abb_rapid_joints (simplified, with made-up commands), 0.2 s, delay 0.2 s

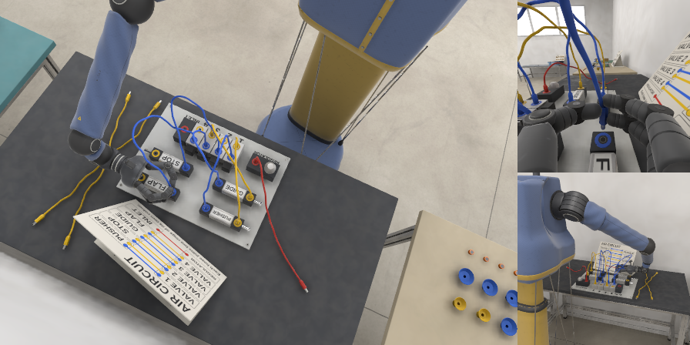R joints 56 37 -86 51 -61 74 93, 777 -210 105, -18 98 -11, 98 17 -8, 2, tips 0 -14 157, 15 7 162, -15 15 161. Torso joints 922. Base. Camera 951 110 1251, -32 -10 -94, -56 82 10
MoveAbsJ [56.2,37.1,-85.7,50.9,-61.2,73.8,93.3], v10, fine, tool0;
g_MoveTo 2.5;
Set_thumb [0.0,-14.2,156.6];
Set_index [15.2,6.5,161.9];
Set_middle [-15.2,15.0,160.6];
Set_torso [921.8];
Set_base [0.0,0.0,0.0];

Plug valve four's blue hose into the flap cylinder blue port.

MoveAbsJ [55.6,38.5,-84.9,52.9,-58.6,70.5,90.0], v40, fine, tool0;
g_MoveTo 0.0;
Set_thumb [0.0,1.1,148.3];
Set_index [15.2,-9.3,151.3];
Set_middle [-15.2,-1.0,151.8];
Set_base [0.1,0.1,0.0];
